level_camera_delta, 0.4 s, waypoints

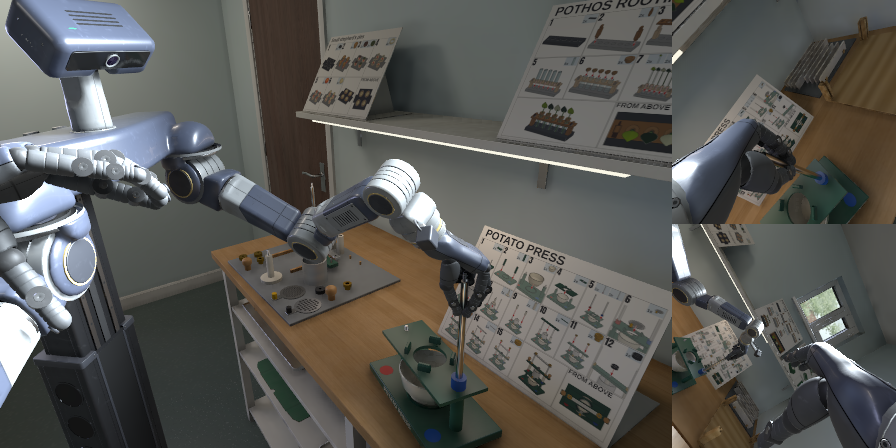R -195 136 309, 70 71 11, 49 -58 66, 96, tips 15 -12 123, 21 106 124, 4 106 125, -13 107 122, -28 104 102. L 185 390 591, 0 100 1, -100 0 -6, 1, tips 17 -40 124, 24 -51 125, 6 -60 125, -9 -40 60, -21 -41 54. Base. Camera 675, -2 37 93, 100 6 0

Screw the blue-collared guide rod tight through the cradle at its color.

R500500501 L501501503500610501499t499488495i498505498m500507497r499499497l500499497 B500500500
